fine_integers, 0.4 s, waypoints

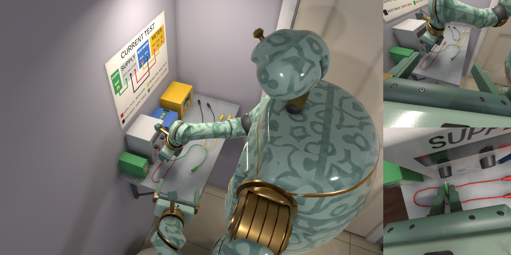R 458 -121 51, 43 -2 -90, -1 -100 1, 11. L 296 69 190, 27 -91 -32, -95 -21 -21, 110. Base. Camera 67 514 993, 26 -64 -72, -93 -38 0
45818,-12142,5055,30480,-88,6940,1121,29608,6875,18994,15753,-14794,13470,11000,0,0,0

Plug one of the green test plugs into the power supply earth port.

47456,-12193,5048,30563,-102,6827,42,29612,6869,18989,15753,-14793,13469,11000,-11,2,-1
